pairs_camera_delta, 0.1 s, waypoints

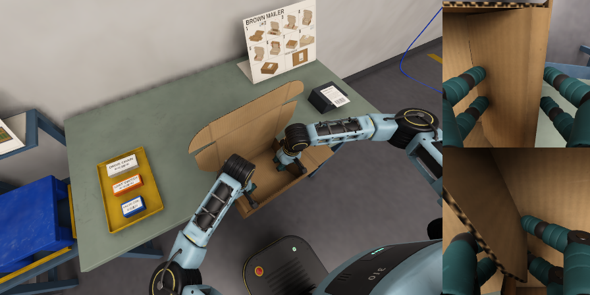R 258 67 814, 9 45 89, -90 42 -12, 0, tips 18 -3 128, 19 11 127, -19 2 128, -19 -11 130. L 59 167 713, 5 49 87, -84 49 -23, 56, tips 19 33 131, 19 -39 131, -19 -39 131, -19 34 131. Base. Camera 1561, -3 -50 -87

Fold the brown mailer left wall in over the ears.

R: position x=+0 y=+9 z=+11 rotation rx=-1.2 ry=-0.2 rz=-0.1 thumb thumb_x=+1 thumb_y=+10 thumb_z=-5 index index_x=+0 index_y=-9 index_z=-3 middle middle_x=+0 middle_y=-16 middle_z=-9 ring ring_x=+0 ring_y=+24 ring_z=-11 | L: position x=-7 y=+4 z=+14 rotation rx=-0.8 ry=-0.9 rz=+0.5 grip=-3 thumb thumb_x=+0 thumb_y=-5 thumb_z=+0 index index_x=+0 index_y=-1 index_z=+0 middle middle_x=+0 middle_y=+0 middle_z=+0 ring ring_x=+0 ring_y=-5 ring_z=+0 | base forward=+0 left=+0 turn_left=+0.0
